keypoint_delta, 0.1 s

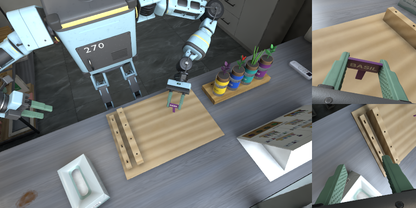R -463 557 383, 53 81 23, 82 -56 9, 56. L 35 740 514, -28 48 -83, -95 0 32, 45. Base. Camera 841, -6 81 58, 100 7 0

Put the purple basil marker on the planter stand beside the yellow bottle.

R500500500500501500500501500 L525501541529499483524500501
